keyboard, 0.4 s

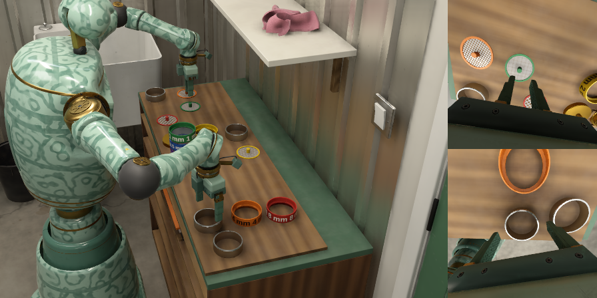R -46 998 1230, 0 100 -1, 53 -1 -85, 97. L -138 988 1932, -1 100 0, 29 0 -96, 31. Base. Camera 1076, 0 55 84, 100 0 0

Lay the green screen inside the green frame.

L> f9 w9
